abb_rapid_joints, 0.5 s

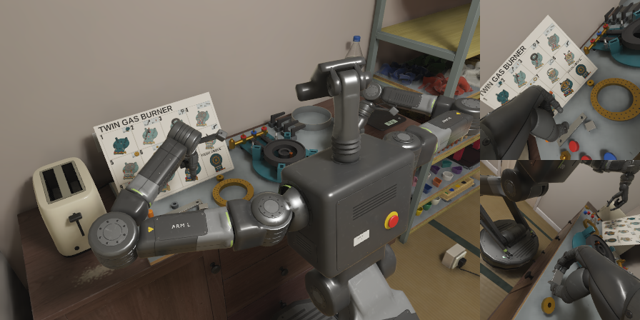R joints 100 92 -90 116 126 -80 -76, 324 -346 66, 1 0 -100, -11 99 0, 25, tips 15 27 124, 23 67 125, 6 66 125, -10 41 58, -21 40 53. L joints 116 75 -85 132 82 -76 44, 420 250 169, 0 0 -100, -97 26 0, 10, tips 15 -29 124, 15 -65 125, 7 -43 74, -10 -40 66, -21 -39 59. Torso joints 186. Base. Camera -426 557 847, 71 -40 -59, -53 -85 -5
T_ROB_R: MoveAbsJ [99.8,91.9,-89.8,115.8,125.7,-80.1,-75.7], vmax, fine, tool0;
T_ROB_R: g_MoveTo 24.9;
T_ROB_R: Set_thumb [15.3,26.6,124.3];
T_ROB_R: Set_index [23.3,66.8,125.0];
T_ROB_R: Set_middle [6.4,66.2,125.4];
T_ROB_R: Set_ring [-9.8,40.5,58.2];
T_ROB_R: Set_little [-21.4,40.2,52.7];
T_ROB_L: MoveAbsJ [116.1,74.9,-84.7,131.8,82.3,-75.9,44.5], vmax, fine, tool0;
T_ROB_L: g_MoveTo 10.2;
T_ROB_L: Set_thumb [14.9,-29.1,124.4];
T_ROB_L: Set_index [15.0,-65.4,125.4];
T_ROB_L: Set_middle [6.6,-43.3,74.1];
T_ROB_L: Set_ring [-9.9,-39.9,66.1];
T_ROB_L: Set_little [-21.5,-38.7,59.2];
Set_torso [185.9];
Set_base [0.0,0.0,0.0];

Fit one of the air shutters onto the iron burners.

T_ROB_R: MoveAbsJ [102.4,89.9,-85.5,114.8,128.0,-84.6,-71.1], vmax, fine, tool0;
T_ROB_R: g_MoveTo 10.1;
T_ROB_R: Set_thumb [15.3,40.7,121.2];
T_ROB_R: Set_index [23.3,60.7,123.4];
T_ROB_R: Set_middle [5.7,58.2,122.2];
T_ROB_R: Set_ring [-9.9,41.2,56.6];
T_ROB_R: Set_little [-21.2,40.7,51.8];
T_ROB_L: g_MoveTo 10.0;
T_ROB_L: Set_thumb [14.8,-29.3,124.4];
T_ROB_L: Set_index [14.9,-65.8,125.3];
T_ROB_L: Set_ring [-10.0,-40.6,65.3];
T_ROB_L: Set_little [-21.3,-39.2,59.1];
Set_base [-0.1,0.1,0.0];
